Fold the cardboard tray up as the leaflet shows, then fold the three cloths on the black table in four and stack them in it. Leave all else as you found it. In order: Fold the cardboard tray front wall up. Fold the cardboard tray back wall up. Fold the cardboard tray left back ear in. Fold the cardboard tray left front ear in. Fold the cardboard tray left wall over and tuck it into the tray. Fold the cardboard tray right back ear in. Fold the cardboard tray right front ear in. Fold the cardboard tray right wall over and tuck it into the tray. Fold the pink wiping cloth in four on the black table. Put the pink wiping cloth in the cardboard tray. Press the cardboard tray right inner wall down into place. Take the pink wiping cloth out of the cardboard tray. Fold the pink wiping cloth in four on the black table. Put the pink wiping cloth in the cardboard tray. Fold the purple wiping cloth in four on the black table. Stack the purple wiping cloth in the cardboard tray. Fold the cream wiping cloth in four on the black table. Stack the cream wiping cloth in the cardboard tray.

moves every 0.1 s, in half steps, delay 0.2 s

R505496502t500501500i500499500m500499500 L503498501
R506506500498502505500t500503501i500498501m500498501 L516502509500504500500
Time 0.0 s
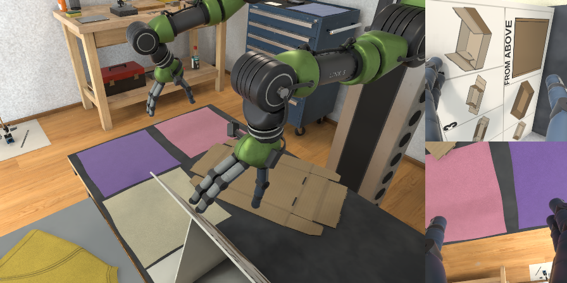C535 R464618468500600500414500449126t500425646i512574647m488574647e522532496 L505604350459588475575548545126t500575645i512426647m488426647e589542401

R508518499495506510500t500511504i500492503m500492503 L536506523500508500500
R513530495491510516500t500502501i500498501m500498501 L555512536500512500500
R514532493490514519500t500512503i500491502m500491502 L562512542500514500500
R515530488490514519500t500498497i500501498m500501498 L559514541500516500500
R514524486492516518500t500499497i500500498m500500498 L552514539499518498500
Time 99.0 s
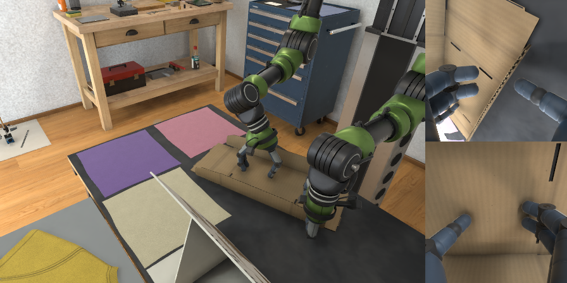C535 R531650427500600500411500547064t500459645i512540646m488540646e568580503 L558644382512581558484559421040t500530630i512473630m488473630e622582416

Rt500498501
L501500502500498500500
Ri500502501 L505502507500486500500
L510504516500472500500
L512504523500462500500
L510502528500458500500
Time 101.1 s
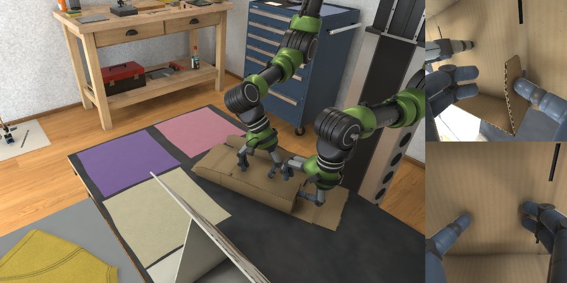C535 R531650427499600500411499547064t500459645i512540647m488540647e568580503 L550644403460581542556558442040t500529629i512473630m488473630e639586431

L464502500500458500500
L469500496500458500500
L475500494500458500500
L480500492501458502500
L484500491501460502500
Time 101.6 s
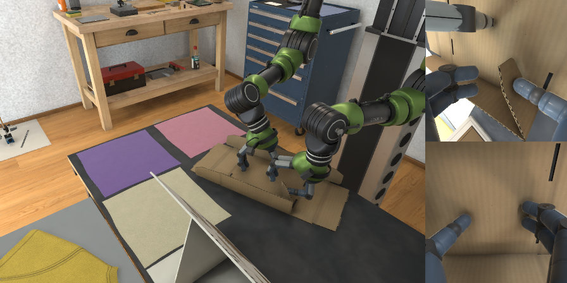C535 R531650427499600500411499547064t500459645i512540647m488540647e568580503 L542644404449581527572558462039t500529630i512473630m488473630e636586430

Rt500498501 L491500493500472500500
Lt500501500
L497500499500496500500
hold
hold
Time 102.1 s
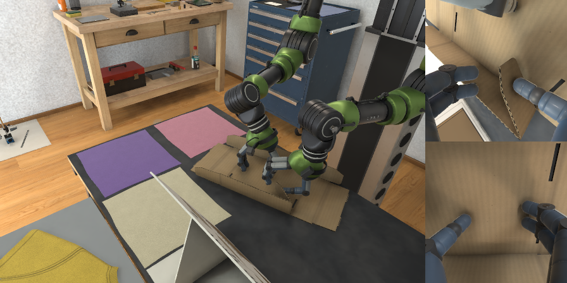C535 R531650427499600500411499547064t500459645i512540647m488540647e568580503 L539644402443581514579558481039t500529630i512473630m488473630e636585430

L500502500t500500499
hold
Rm500501501
hold
hold
hold
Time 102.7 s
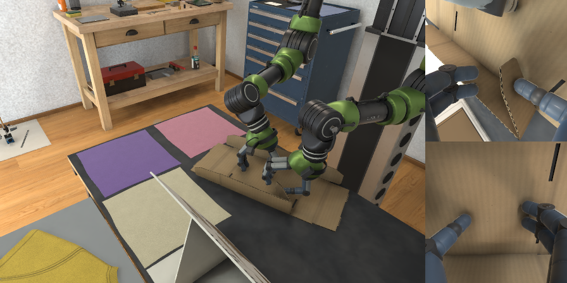C535 R531650427499600500411500547064t500459646i512540647m488540647e568580503 L539644402443581514579559481040t500529629i512473630m488473630e636585430

Ri500501500
Lt500500501
hold
Rt500497500
Lt500499500
hold
hold
Rt500498501
hold
Ri500502501
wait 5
Rm500501502
hold
hold
hold
L506500500
L515500501
